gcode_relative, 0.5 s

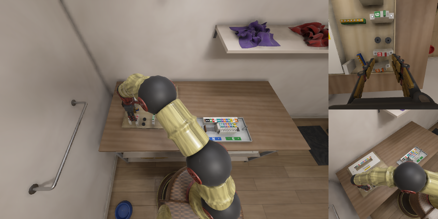R 508 464 934, 0 0 -100, -100 -6 0, 56. Base. Camera 48 204 1758, 54 4 -84, 8 -100 0

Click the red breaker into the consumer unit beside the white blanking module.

G91 G1 X0.1 Y0.0 Z-29.7
